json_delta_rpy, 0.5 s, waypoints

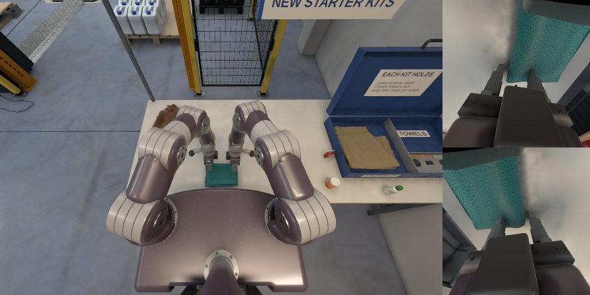R 384 -73 825, -20 0 -98, 98 0 -20, 52. L 389 63 826, -19 0 -98, -98 1 19, 52. Base. Head 0 62. Camera 8 0 1760, 47 0 -88, 0 -100 0

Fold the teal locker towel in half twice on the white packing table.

{"right": {"position": {"x": 0.9, "y": 0.0, "z": -7.8}, "rotation": {"roll": 0.0, "pitch": -0.1, "yaw": 0.0}}, "left": {"position": {"x": -0.2, "y": 0.0, "z": -7.8}, "rotation": {"roll": 0.2, "pitch": -0.2, "yaw": 0.0}}, "base": {"forward": -0.2, "left": 0.0, "turn_left": 0.0}}
